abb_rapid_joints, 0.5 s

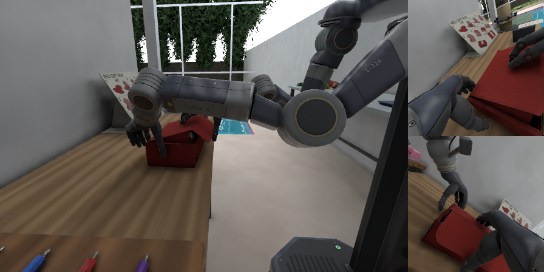R joints -4 20 -38 99 -34 -67 48, 550 -13 870, 48 -2 -88, 88 -3 48, 96, tips 15 -13 123, 21 105 124, 4 106 125, -13 107 122, -28 104 102. L joints 11 58 -28 42 62 -68 -37, 671 79 843, -8 -28 -96, -73 67 -13, 78, tips 15 0 125, 21 -93 125, 4 -93 125, -12 -94 122, -27 -93 108. Torso joints 526. Base. Camera 462 631 1064, 10 -94 -32, -99 -10 -1
T_ROB_R: MoveAbsJ [-4.2,19.7,-38.0,98.9,-34.1,-67.2,47.5], vmax, fine, tool0;
T_ROB_R: g_MoveTo 96.0;
T_ROB_R: Set_thumb [15.0,-12.8,122.8];
T_ROB_R: Set_index [21.0,105.5,124.2];
T_ROB_R: Set_middle [4.1,106.1,124.9];
T_ROB_R: Set_ring [-12.7,106.8,121.5];
T_ROB_R: Set_little [-27.8,104.4,102.2];
T_ROB_L: MoveAbsJ [11.1,58.2,-27.6,41.6,62.0,-68.1,-37.2], vmax, fine, tool0;
T_ROB_L: g_MoveTo 77.8;
T_ROB_L: Set_thumb [15.2,-0.4,124.6];
T_ROB_L: Set_index [20.8,-93.1,125.1];
T_ROB_L: Set_middle [4.4,-93.4,125.4];
T_ROB_L: Set_ring [-12.2,-94.1,121.9];
T_ROB_L: Set_little [-27.4,-93.3,107.7];
Set_torso [526.4];
Set_base [0.0,0.0,0.0];

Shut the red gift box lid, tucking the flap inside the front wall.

T_ROB_R: MoveAbsJ [-5.1,28.9,-34.8,94.9,-23.0,-73.3,42.2], vmax, fine, tool0;
T_ROB_R: Set_thumb [15.4,-12.6,123.1];
T_ROB_R: Set_index [21.1,105.9,124.0];
T_ROB_R: Set_middle [4.2,105.8,125.1];
T_ROB_R: Set_ring [-12.6,106.3,121.5];
T_ROB_R: Set_little [-27.8,104.6,102.3];
T_ROB_L: MoveAbsJ [11.2,58.0,-27.7,42.1,61.9,-68.2,-37.0], vmax, fine, tool0;
T_ROB_L: Set_thumb [15.5,0.3,124.5];
T_ROB_L: Set_index [20.7,-93.0,125.1];
T_ROB_L: Set_middle [4.4,-93.6,125.4];
T_ROB_L: Set_ring [-12.2,-94.3,121.9];
T_ROB_L: Set_little [-28.2,-93.8,107.5];
Set_base [0.1,0.1,0.0];
